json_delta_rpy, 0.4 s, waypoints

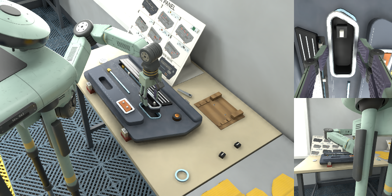R 547 -213 953, 0 1 -100, -95 30 0, 51. Base. Camera -243 -817 1903, 57 45 -69, 62 -79 0

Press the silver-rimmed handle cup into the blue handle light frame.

{"arm": {"position": {"x": -2.5, "y": -3.3, "z": -14.0}, "rotation": {"roll": -0.3, "pitch": -0.1, "yaw": -1.1}, "grip": 0.34}, "base": {"forward": 0.1, "left": -0.1, "turn_left": 0.0}}
